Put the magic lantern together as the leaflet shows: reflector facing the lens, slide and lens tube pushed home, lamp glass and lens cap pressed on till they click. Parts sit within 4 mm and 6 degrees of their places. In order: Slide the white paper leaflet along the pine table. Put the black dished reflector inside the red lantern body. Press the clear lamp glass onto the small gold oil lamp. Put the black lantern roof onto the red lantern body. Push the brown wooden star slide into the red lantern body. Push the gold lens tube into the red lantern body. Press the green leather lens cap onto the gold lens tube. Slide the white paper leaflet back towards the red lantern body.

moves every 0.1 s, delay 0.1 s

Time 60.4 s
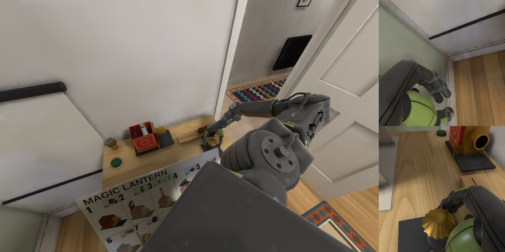C548 R532646351493584446401499512057t515509625i523581625m506580625r490540566l479539560e592564321 L350608207513598488572483433013t515467624i524439625m506440625r490460566l478461560e406556130 E448547

Rt500504500i500495500m500495500
Rt500504500i500495500m500495500
Rt500504500i500495500m500495500
Rt500505500i500495500m500501500
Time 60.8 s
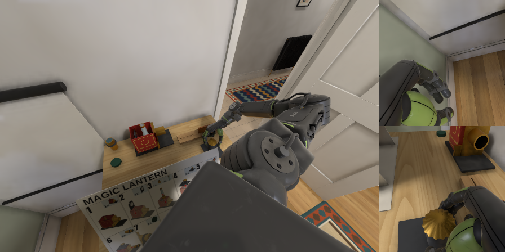C548 R532646351493584446401499512046t515513625i523575626m506574626r490540566l479539560e592564321 L350608207513598488572483433013t515467624i524439625m506440625r490460566l478461560e406556130 E448547

Rt500505500i500495500m500502500
Rt500505500i500495500
Rt500505500i500499500
Rt501512498i499494498m500493498r500500499l500500499
Rt502525494i499487497m500487496r500500497l501500497
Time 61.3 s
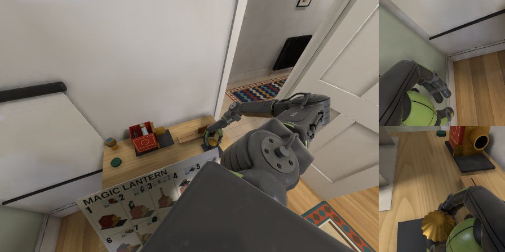C548 R532646351493584446401499512040t515518625i524571626m506575626r490540566l479539560e592564321 L350608207513598488572483433013t515467624i524439625m506440625r490460566l478461560e406556130 E448547

Rt503534489i498481494m499484494
Rr500500497l501501497
Rt504533489i497480494m499484495r500500497l501501497
Rt504533489
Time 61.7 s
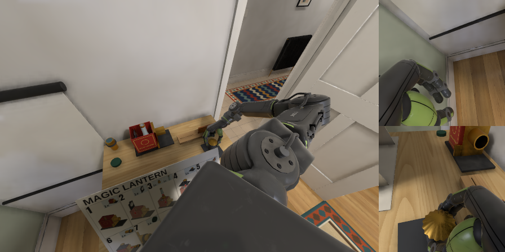C548 R532646351493584446401499512035t515521624i524570625m506571624r490540562l479539556e592564321 L350608207513598488572483433013t515467624i524439625m506440625r490460566l478461560e406556130 E448547

R500498497i498480494r500500497l500500498
hold
Rr500501497l500500498
hold
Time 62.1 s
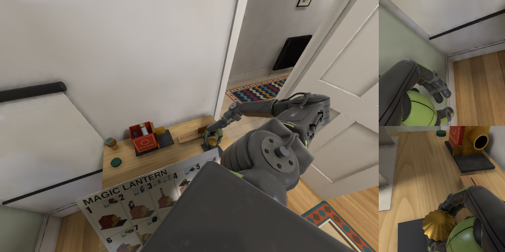C548 R532646351493584446401499512035t515521624i524570625m506571625r491540558l479540553e592564321 L350608207513598488572483433013t515467624i524439625m506440625r490460566l478461560e406556130 E448547

hold
R496487497499502500500r499501499l500501499
R491476498499505500500
R484472498500511500500
R477471499500516500500r500501499l500501499
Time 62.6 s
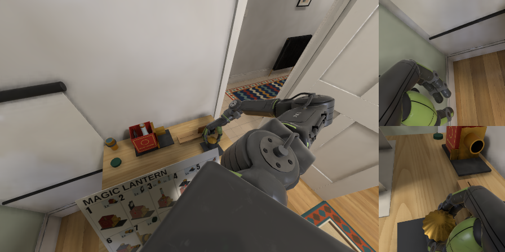C548 R529639351490584446402499518035t515521624i524570625m506571625r490541557l478541552e595563316 L350608207513598488572483433013t515467624i524439625m506440625r490460566l478461560e406556130 E448547

R472471499500517501500
R470473499500517501500
R470474500500518500500
R469476500500518500500
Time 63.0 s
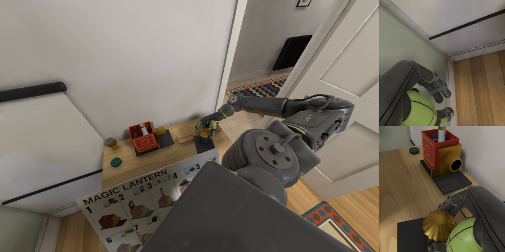C548 R516627352476584451410499543035t515521624i524570625m506571625r490542556l478541551e598560312 L350608207513598488572483433013t515467624i524439625m506440625r490460566l478461560e406556131 E448547

R468477500500518500500
R468478500499518500500
R467478499499519500500
R466479499500518500500e487487520
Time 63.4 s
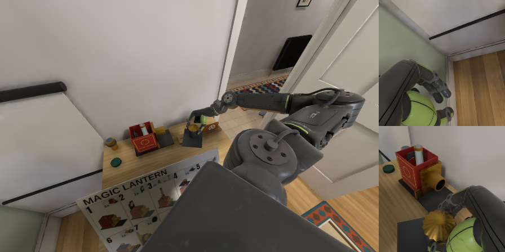C548 R502618354464584459425500566035t515521624i524570625m506571625r490542556l478541551e597553315 L350608207513598488572483433013t515467624i524439625m506440625r490460566l478461560e406556131 E448547

R468482498500516500500e483492523
R469484498499515500500e484498523
R470486498499515500500e483506524
R468486498500516500500
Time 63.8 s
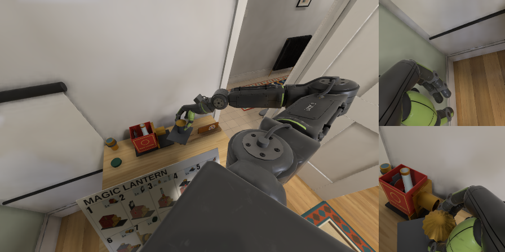C548 R488610354456584469442500582035t515521624i524570625m506571625r490542556l478541551e593552321 L350608207513598488572483433013t515467624i524439625m506440625r490460566l478461560e406556131 E448547

R466485499500517500500
R464486500500518500500
R462487500500518500500
R462488499500518500500
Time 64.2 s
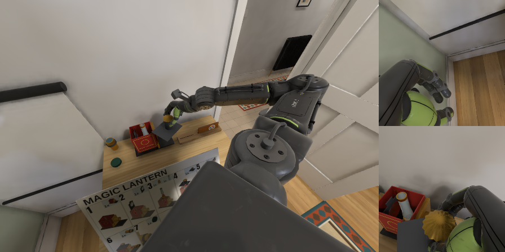C548 R472604356449584481465500594035t515521624i524570625m506571625r490542556l478541551e580554335 L350608207513598488572483433013t515467624i524439625m506440625r490460566l478461560e406556130 E448547

R462490500501519499500
R461492500501519499500
R462495499500517500500
R466498498500515500500e444499518
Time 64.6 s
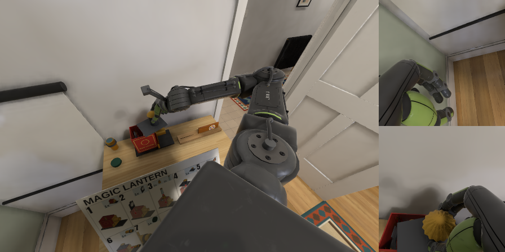C548 R455600357446584496492499600035t515521624i524570625m506571625r490542556l478541551e555555348 L350608207513598488572483433013t515467624i524439625m506440625r490460566l478461560e406556130 E448547

R471500499501513500500
R479501499501510500500
R488502498500506500500
R496501498500503500500
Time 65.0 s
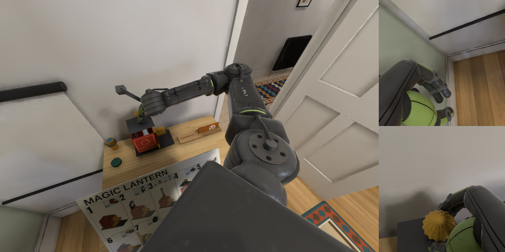C548 R444600358446584506510499599035t515521624i524570625m506571625r490542556l478541551e539554352 L351608207513598488572483433013t515467624i524439625m506440625r490460566l478461560e407556130 E448547

R500501498
hold
hold
hold
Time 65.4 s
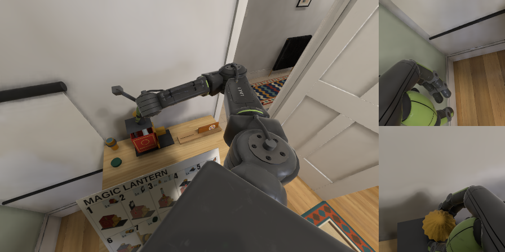C548 R443600358446584507512499599035t515521624i524570625m506571625r490542556l478541551e538554352 L351608207513598488572483433013t515467624i524439625m506440625r490460566l478461560e407556130 E448547

hold
R500500497
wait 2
R499507498500502499500
R498515499500503499500
R499520499
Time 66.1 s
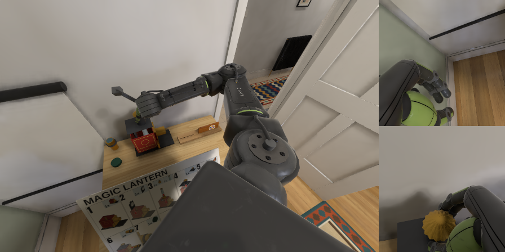C548 R442603358447584508513499599035t515521624i524570625m506571625r490542556l478541551e536556352 L351608207513598488572483433013t515467624i524439625m506440625r490460566l478461560e406556130 E448547

R501521498500501500500
R501517498t505534489i497479494r500501500
R500512498
R500509497e499503500
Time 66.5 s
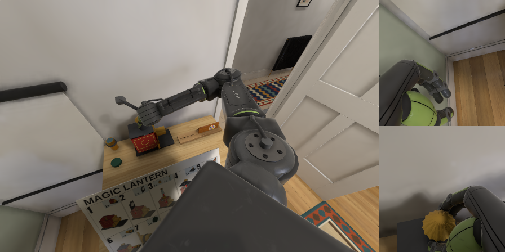C548 R442611359447584509515499599035t515521625i524570625m506571625r490542556l478541551e536559352 L351608207513598488572483433013t515467624i524439625m506440625r490460566l478461560e407556130 E448547

R500507497e499501500
hold
hold
hold
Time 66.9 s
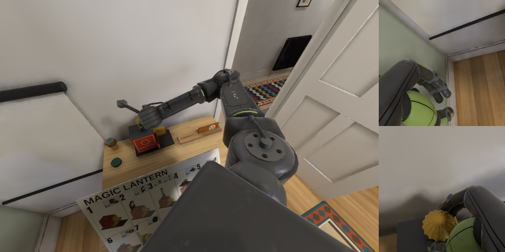C548 R442613359446584509515499599035t515521625i524570626m506571625r490543556l478541551e535559352 L351608207513598488572483433013t515467624i524439625m506440625r490460566l478461560e407556130 E448547

Rt502518496i498489498m500492498
R501500497t500501500i500500501m500499500
Rt500498500i500502500m500502500
R500500498t500496500i500504500m500504500
Rt500491500i500510499m500510500r500499502l500499501
Rm500510500r500499504l500499504
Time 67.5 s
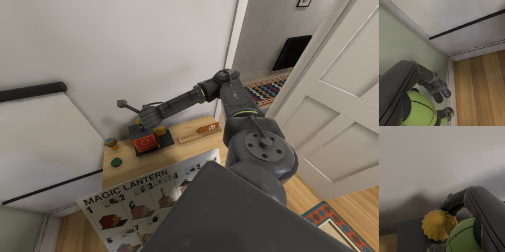C548 R442613358447584508515499599042t515517625i524574626m506575625r490543556l478541551e535559352 L351608207513598488572483433013t515467624i524439625m506440625r490460566l478461560e407556130 E448547

Rt500496500i500505499m500504500l500499503
Rt500501500r500499506l501499505
Rr500499505l501499504
R501499498r500499505l501499504
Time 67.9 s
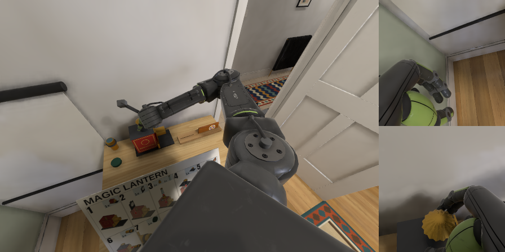C548 R442613358447584508515499599054t515512625i524581625m506581625r490541562l478540556e535559352 L351608207513598488572483433013t515467624i524439625m506440625r490460566l478461560e407556130 E448547

Rr500500502
Rr500500501
R500500498r500500501l500500501
hold
R503495498t500503499i499498500m500498499
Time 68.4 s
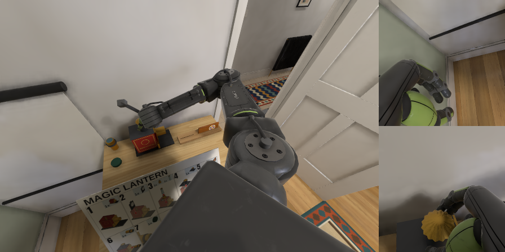C548 R442613359447584509515499599053t515513625i524581625m506581625r490541566l479539560e535559352 L351608207513598488572483433013t515467624i524439625m506440625r490460566l478461560e407556130 E448547

R509486497t500507499i499496500m500496499r500500498l500500499
R515478496t500502500i500498500m500498500r499500500l501500500
R518475496t500498500i500501500m500500501l501500500
R525477499500498498500i500501500r500500501l500500501
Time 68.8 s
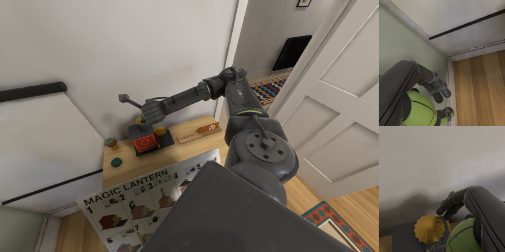C548 R448604358446584509515499599047t515516624i524578625m506578625r490540566l479539559e542556351 L351608207513598488572483433013t515467624i524439625m506440625r490460566l478461560e407556130 E448547

R536483503500494496500i500501500m500501500
R545490508500491495500
R550498510501490494500
R550503512501490493500
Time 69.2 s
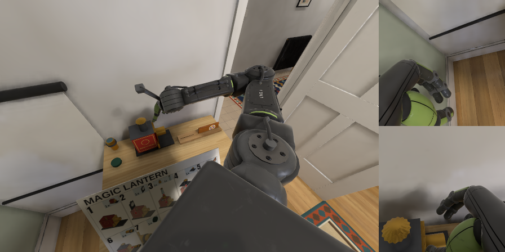C548 R467600361452588504503498600050t515514624i524579625m506579625r490540566l479539560e565554344 L351608207513598488572483433013t515467624i524439625m506440625r490460566l478461560e406556130 E448547

R548508513500490493500
R547512513500490493500
R547515514501490493500e537501468
R546519514501490494500e529501472
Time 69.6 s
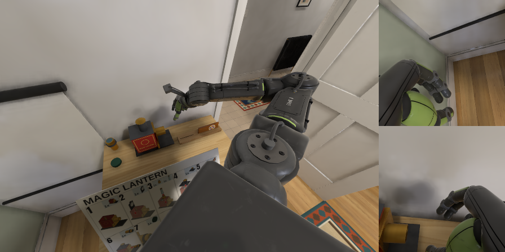C548 R488605368463593498487497599050t515514624i524579625m506579625r490540566l479539560e586554329 L350608207513598488572483433013t515467624i524439625m506440625r490460566l478461560e406556130 E448547

R545522514501490494500e522499477
R543525513501491493500e514497484
R541528513501491493500e508495489
R537530511501490493500e503495496
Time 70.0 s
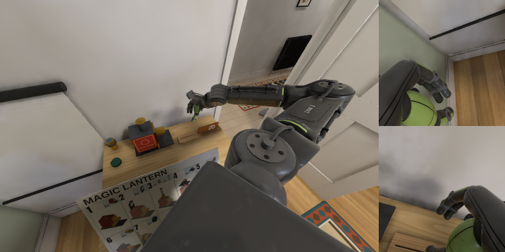C548 R508616375473596494473499596050t515514624i524579625m506579625r490540566l479539560e596553317 L350608207513598488572483433013t515467624i524439625m506440625r490460566l478461560e406556131 E448547

R531530509501491494500
R524526506501493495500
R516520503501495496500
R508513500
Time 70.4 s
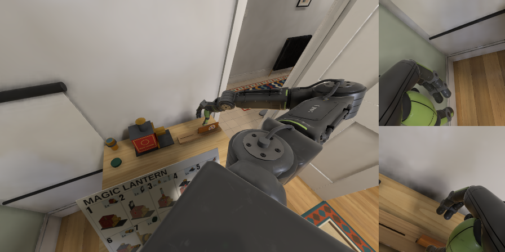C548 R519628378481598492462500592050t515514624i524579625m506579625r490540566l479539560e596551316 L350608207513598488572483433013t515467624i524439625m506440625r490460566l478461560e406556130 E448547

hold
hold
R500499498
hold
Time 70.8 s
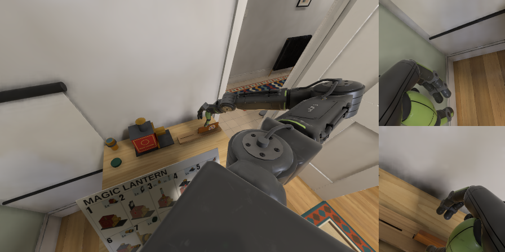C548 R520629378481598492462500592050t515514624i524579625m506579625r490540566l479539560e596551316 L350609207513598488572483433013t515467624i524439625m506440625r490460566l478461560e406556131 E448547

hold
R499509497500499499500t500505500i500495500m500495500
R498518496
R497521496500500499500t500505500i500495500m500495500
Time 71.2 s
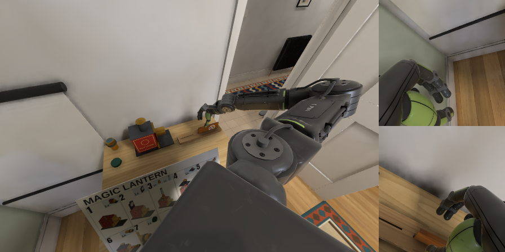C548 R519633378482598492461501592043t515517624i524576625m506576625r490540566l479539560e595551318 L350608207513598488572483433013t515467624i524439625m506440625r490460566l478461560e406556131 E448547

R497521496t500504500i500496500m500495500
R497520496501500499500t500504500i500496500m500495500
R498518496i500496500m500495500
R498515497t500504500i500496500m500495500
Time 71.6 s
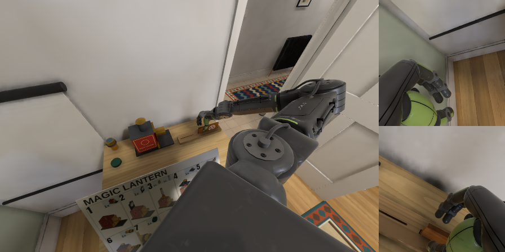C548 R518642378484598492461501592033t515522624i524571625m506570625r490540566l479539560e592554322 L350608207513598488572483433013t515467624i524439625m506440625r490460566l478461560e406556130 E448547

R499512497t500504500i500496500m500495500
R500507497t500504500i500496500m500495500
Rt500504500i500496500m500495500
Rt500504500i500496500m500495500
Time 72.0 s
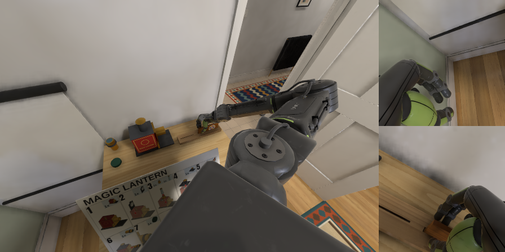C548 R518645378483598493461500592023t515526624i524566625m506564625r490540566l479539560e591555323 L350608207513598488572483433013t515467624i524439625m506440625r490460566l478461560e406556130 E448547

Rt500504500i500496500m500495500
Rt500504500i500496500m500495500
Rt500504500i500495500m500495500
Rt500504500i500495500m500495500
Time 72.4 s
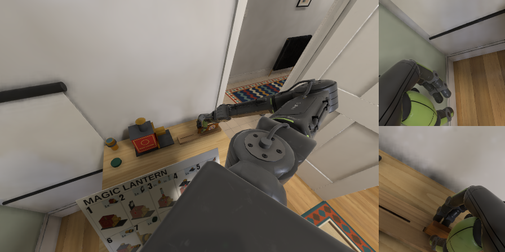C548 R518645378483598493461500592013t515531624i524561625m506557625r490540566l479539560e591555323 L350608207513598488572483433013t515467624i524439625m506440625r490460566l478461560e406556130 E448547

Rt500504500i500495500m500495500
Rt499504500i500495500m500497500
Rt499505500i500495500m500500499
Rt499500500i500495500
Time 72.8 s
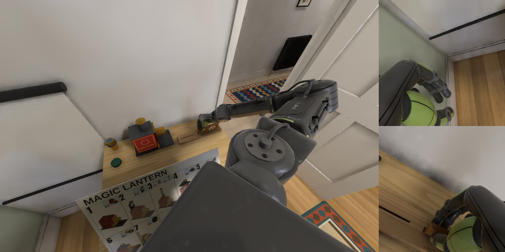C548 R518645378483598493461500592006t515534625i524555626m506555626r490540566l479539560e591555323 L350608207513598488572483433013t515467624i524439625m506440625r490460566l478461560e406556130 E448547

Rt501506498i499498499m500495498l500500499
Rt502515495i498494497m500490497r500500497l500500498
Rt503525490i497490494m499487494l501500497
Rt503526489i498488494m499487493r500500497
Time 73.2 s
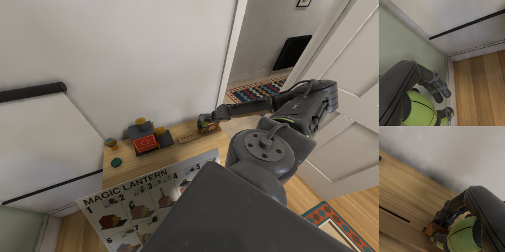C548 R518645378483598493461500592003t515536624i523554625m506554626r490540564l479539558e591555323 L350608207513598488572483433013t515467624i524439625m506440625r490460566l478461560e406556130 E448547

R500500497i498488495r500500497l501501497
Rr500500497
R500500497r500500497l501501498
R500501497r500500497l500500498
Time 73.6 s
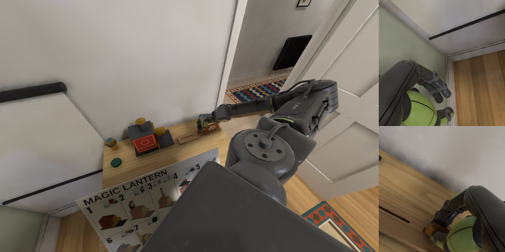C548 R518645378483598493461500592002t516536624i524553625m508553625r490540561l479540555e591555323 L350608207513598488572483433013t515467624i524439625m506440625r490460566l478461560e406556130 E448547

hold
Rr500501497l500500498
hold
R500494497
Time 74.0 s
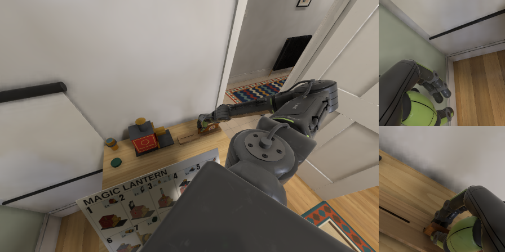C548 R518645378483598493461500592002t516536624i524554625m508553625r490541557l479540553e591555323 L350608207513598488572483433013t515467624i524439625m506440625r490460566l478461560e406556130 E448547

R500483497m497487493r499501499l500501499
R499475496500499500500
R497470494500497500500e502496497
R494472490500493500500i497489495r500501499l500501499
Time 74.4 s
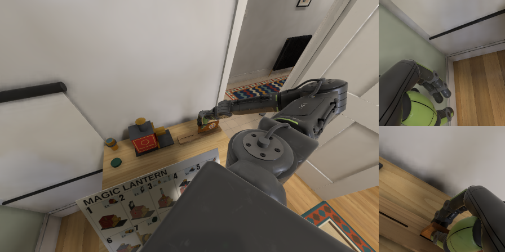C548 R517635377484598492459500591002t516536624i524553625m508553625r490542557l478541552e594552319 L350608207513598488572483433013t515467624i524439625m506440625r490460566l478461560e406556130 E448547

R490478482500487500500
R486485476500483500500
R484488474500482501500
R484491472499482501500
